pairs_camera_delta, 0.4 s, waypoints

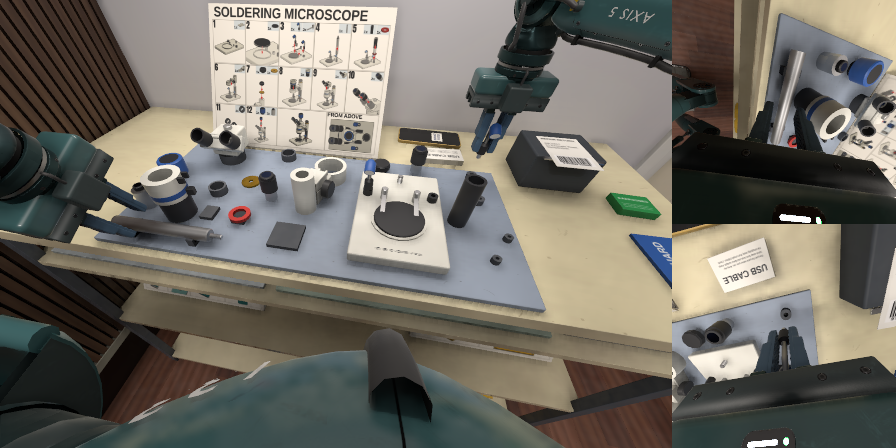R 278 -149 482, 0 69 72, 98 13 -13, 15. L -301 -9 372, 7 33 94, 17 -93 32, 30. Base. Head 10 46. Camera 1184, 0 -70 -72

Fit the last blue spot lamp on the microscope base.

R: position x=-89 y=+35 z=-59 rotation rx=-4.1 ry=-0.2 rz=+0.6 grip=-15 | L: position x=+0 y=+0 z=+0 | base forward=+0 left=+0 turn_left=+0.0 | head pan=-0.1 tilt=+0.0
